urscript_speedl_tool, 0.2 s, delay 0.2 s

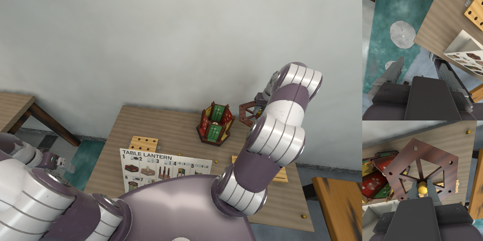R 407 649 493, 1 100 2, 98 -1 -18, 25. L -480 608 172, 1 100 -1, 98 0 21, 94. Base. Camera 920, 0 83 56, 100 0 0

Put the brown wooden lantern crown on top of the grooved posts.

speedl(in_tool([0.032, -0.234, -0.122, -0.03, 0.02, -0.51]), a=5) # right
rq_move(255) # right
speedl(in_tool([-0.002, -0.001, 0.000, 0.00, 0.00, 0.00]), a=5) # left
rq_move(0) # left
set_base([0.000, 0.000, 0.00])
